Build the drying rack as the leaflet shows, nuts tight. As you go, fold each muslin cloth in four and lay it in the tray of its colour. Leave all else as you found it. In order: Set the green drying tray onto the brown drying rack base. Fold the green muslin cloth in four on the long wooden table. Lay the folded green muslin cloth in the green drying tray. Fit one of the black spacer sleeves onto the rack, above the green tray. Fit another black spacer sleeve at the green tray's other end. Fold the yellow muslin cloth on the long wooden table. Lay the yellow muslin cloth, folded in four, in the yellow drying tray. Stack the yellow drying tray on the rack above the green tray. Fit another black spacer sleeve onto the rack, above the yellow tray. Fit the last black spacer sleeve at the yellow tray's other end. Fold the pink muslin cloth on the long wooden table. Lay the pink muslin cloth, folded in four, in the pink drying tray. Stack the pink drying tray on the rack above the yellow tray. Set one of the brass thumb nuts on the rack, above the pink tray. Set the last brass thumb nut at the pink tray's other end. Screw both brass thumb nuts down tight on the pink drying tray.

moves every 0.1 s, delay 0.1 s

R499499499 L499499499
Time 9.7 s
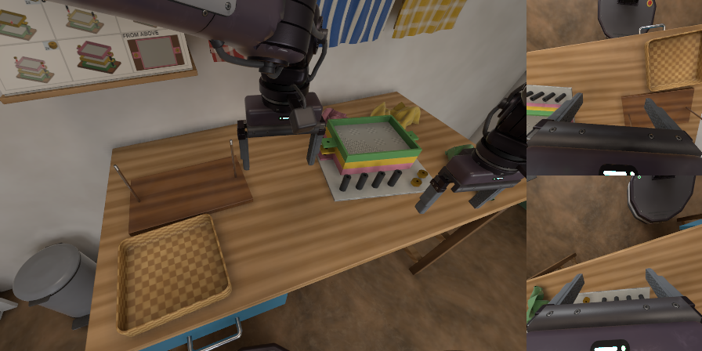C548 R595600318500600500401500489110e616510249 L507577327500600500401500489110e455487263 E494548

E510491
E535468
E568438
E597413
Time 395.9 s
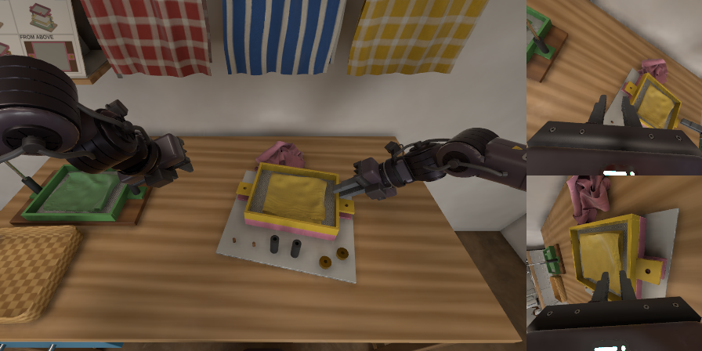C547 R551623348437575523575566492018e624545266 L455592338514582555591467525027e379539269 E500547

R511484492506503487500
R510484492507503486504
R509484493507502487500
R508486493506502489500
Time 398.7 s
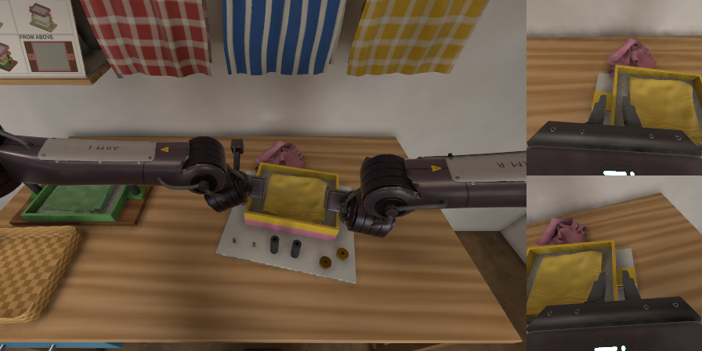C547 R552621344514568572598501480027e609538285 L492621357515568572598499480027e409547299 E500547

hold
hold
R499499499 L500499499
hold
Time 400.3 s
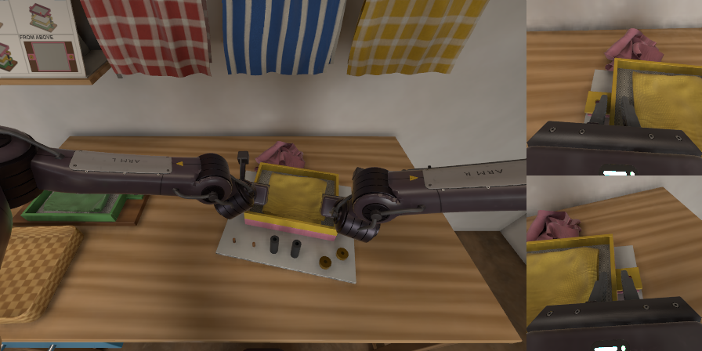C547 R553633349516567573598500479024e607543288 L494632361516567572598500479024e412553301 E500547

R500503500e502507500 L500504500
Re501503501 L500501499
R499499499
hold
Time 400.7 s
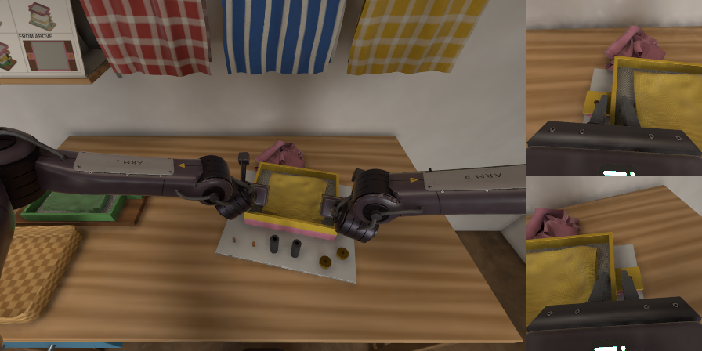C547 R553634349516567573598500479024e608545288 L494634362516567572598500479024e412553301 E500547

hold
R499499499500500500476 L500499499500500500476
hold
hold
hold
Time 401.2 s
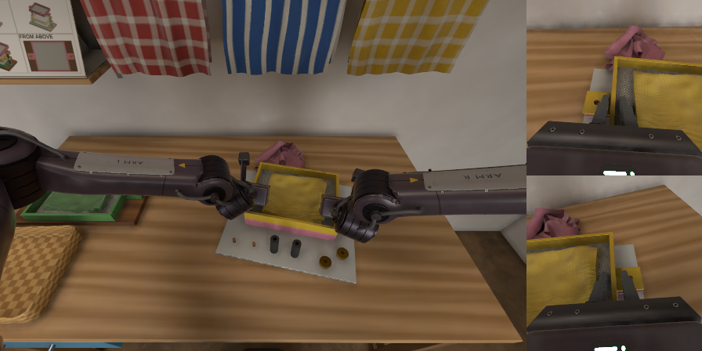C547 R553634349516567573598500479018e608545288 L494634362516567572598500479012e413553301 E500547

hold
L500499499
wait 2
R499493499 L500493499
R499485499 L500486499
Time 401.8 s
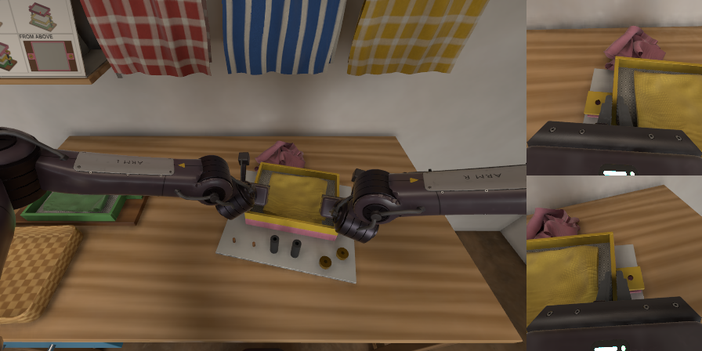C547 R553634349516567573598500479008e608545288 L494634362516567572598500479008e412553301 E500547

R499478499 L499478499
R497473500 L498473500e498487499
R494470504500499500500 L495470502500499500500
R490470509500498500500 L490470504500497500500
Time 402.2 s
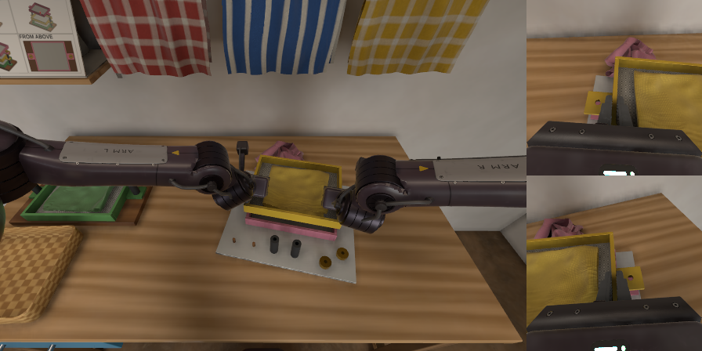C547 R553624349515567572598500479008e609542286 L493624362515567572598500479008e411550300 E500547

R487470513500497499500 L487471506500496500500
R485471515501496500500 L485471507500496500500
R484472515501496500500 L484472506500496500500
R484471515501496500500 L484472506500496500500
